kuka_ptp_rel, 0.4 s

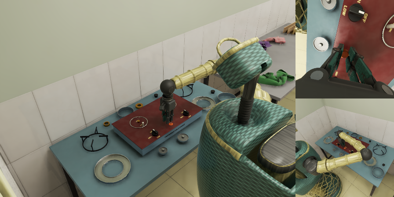R joints 98 42 84 126 -86 -85 -10, 571 -67 135, 1 0 -100, 100 6 1, 18. Torso joints 602. Base. Camera -328 694 1080, 68 -47 -56, -60 -80 -6

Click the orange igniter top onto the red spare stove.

PTP_REL {A1 -0.35, A2 -0.03, A3 -0.62, A4 -0.03, A5 -0.70, A6 0.54, A7 0.01}
GRIP(0.0)
